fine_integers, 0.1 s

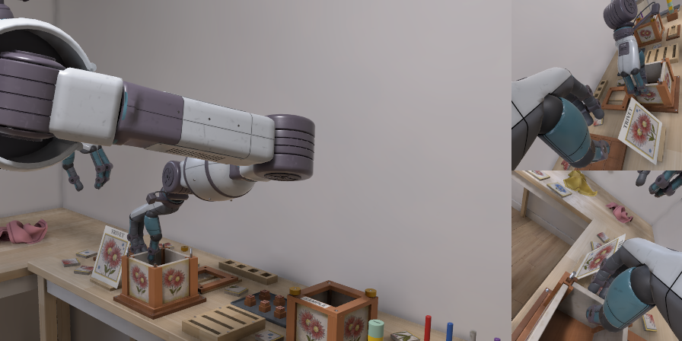R 481 241 117, 0 4 -100, -13 99 4, 18, tips 21 39 153, 33 78 154, 9 77 154. L 434 474 271, 13 -12 -98, -71 68 -17, 36, tips 22 -30 153, 34 -86 155, 9 -86 154. Base. Camera -369 -1225 652, 63 76 -18, 77 -64 2
48055,24069,11715,2024,-31324,-599,1825,2073,3877,15313,3304,7760,15444,865,7725,15432,43442,47377,27072,-11986,28163,-2435,3611,2155,-2983,15278,3364,-8645,15451,870,-8624,15420,0,0,0

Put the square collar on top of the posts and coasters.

48055,24069,12615,2025,-31325,-600,1714,2164,3924,15303,3343,7684,15444,864,7657,15487,43461,47354,27108,-11985,28162,-2436,3640,2166,-2993,15296,3362,-8587,15456,867,-8646,15428,0,0,0
